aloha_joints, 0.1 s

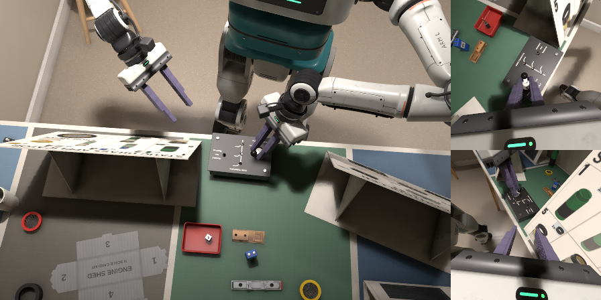R joints 69 85 -81 132 -77 42 -32, 377 -178 126, 26 65 -72, 93 -38 0, 50. L joints 95 35 -109 127 -117 62 60, 401 50 66, 30 -25 -92, -64 -77 -1, 18. Torso joints 393. Base. Camera 785 84 1023, -35 -12 -93, -31 95 0
[1.658, 0.610, -1.897, 2.213, -2.040, 1.085, 1.046, 0.14, 1.205, 1.488, -1.414, 2.299, -1.353, 0.736, -0.553, 0.39, 0.393, 0.000, 0.000, 0.000]

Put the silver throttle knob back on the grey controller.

[1.629, 0.601, -1.918, 2.195, -2.059, 1.073, 1.046, 0.00, 1.208, 1.483, -1.412, 2.292, -1.348, 0.742, -0.554, 0.39, 0.391, 0.000, 0.000, 0.000]
